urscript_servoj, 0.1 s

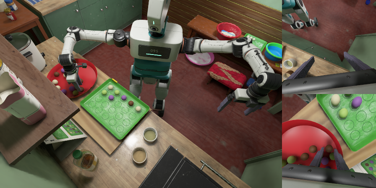R joints 74 91 -62 109 -86 100 -84, 351 -479 85, 0 0 -100, 98 21 0, 43. L joints 139 45 -131 59 119 -105 5, 499 441 271, 0 0 -100, 0 100 0, 128. Torso joints 366. Base. Camera 918 -14 989, -53 -4 -85, -12 99 4
servoj([1.2828, 1.5898, -1.0841, 1.8955, -1.4995, 1.7524, -1.4718]) # right
rq_move(169) # right
servoj([2.4248, 0.7904, -2.2844, 1.0309, 2.0752, -1.8244, 0.0940]) # left
rq_move(0) # left
set_torso([0.366])
set_base([0.000, 0.000, 0.0000])

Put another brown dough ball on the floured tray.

servoj([1.2345, 1.6039, -1.1219, 1.9114, -1.5201, 1.6701, -1.4731]) # right
rq_move(191) # right
